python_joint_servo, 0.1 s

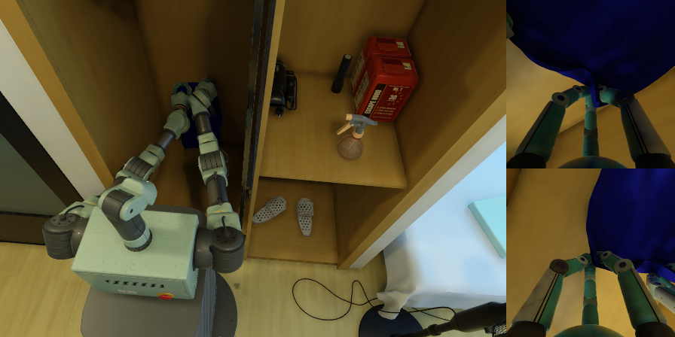R joints 69 -12 -15 36 -4 -54 -40, 860 -57 954, 89 -6 -45, 9 99 6, 0, tips 0 -5 147, 9 7 149, -6 2 147. L joints 59 -10 -24 35 110 34 -118, 862 70 932, 99 11 -7, -8 10 -99, 0, tips 0 9 148, 3 -6 147, -6 -3 148. Torso joints 302. Camera -264 -253 2003, 55 -2 -83, 6 -100 6
right.servo_j([1.196, -0.213, -0.270, 0.631, -0.071, -0.951, -0.699])
right.gripper.move(0.000)
right.move_thumb(0.000, -0.005, 0.147)
right.move_index(0.009, 0.007, 0.149)
right.move_middle(-0.006, 0.002, 0.147)
left.servo_j([1.030, -0.177, -0.412, 0.612, 1.922, 0.586, -2.067])
left.gripper.move(0.000)
left.move_thumb(0.000, 0.009, 0.148)
left.move_index(0.003, -0.006, 0.147)
left.move_middle(-0.006, -0.003, 0.148)
torso.move(0.302)

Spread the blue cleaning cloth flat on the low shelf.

right.servo_j([1.193, -0.208, -0.287, 0.628, -0.066, -0.946, -0.689])
right.gripper.move(0.045)
right.move_thumb(0.000, 0.025, 0.124)
right.move_index(-0.029, -0.017, 0.111)
right.move_middle(0.029, -0.016, 0.113)
left.servo_j([1.040, -0.174, -0.443, 0.580, 1.908, 0.586, -2.015])
left.gripper.move(0.046)
left.move_thumb(0.000, -0.023, 0.125)
left.move_index(-0.030, 0.018, 0.112)
left.move_middle(0.031, 0.018, 0.112)
torso.move(0.287)
